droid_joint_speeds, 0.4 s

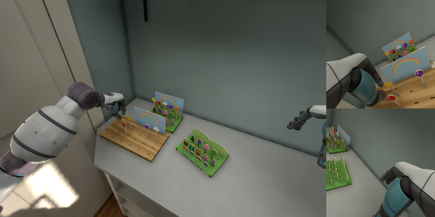R joints 16 90 10 133 67 -68 48, 546 -390 323, 0 0 -100, 100 0 0, 119, tips 21 -14 152, 30 130 154, 6 130 155. L joints 48 45 -20 109 42 -71 17, 754 305 189, 16 -4 -99, -96 21 -17, 2, tips 21 -42 153, 24 -74 155, 9 -54 93. Torso joints 502. Base. Head 7 37. Camera 187 12 684, 79 10 -61, 13 -99 0

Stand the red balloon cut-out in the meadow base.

[0.00, 0.01, 0.00, 0.00, 0.00, 0.00, 0.01, 0.00, 0.000, 0.000, 0.000, 0.000, 0.000, 0.000, 0.000, 0.000, 0.000, -0.06, 0.00, 0.01, -0.02, -0.03, 0.07, 0.00, 0.99, 0.000, 0.000, 0.000, 0.000, 0.000, 0.000, 0.000, 0.000, 0.000, 0.000, 0.000, 0.000, 0.000, 0.00, 0.00]
